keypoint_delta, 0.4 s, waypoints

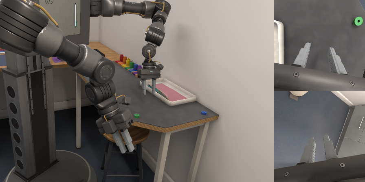R 15 473 623, 48 85 -22, 77 -53 -35, 21. L 111 483 1122, 10 97 -24, -92 0 -40, 42. Base. Camera 563, 4 40 92, 100 -10 0

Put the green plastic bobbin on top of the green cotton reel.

R500500500 L455530387489501505495500487 B500500500
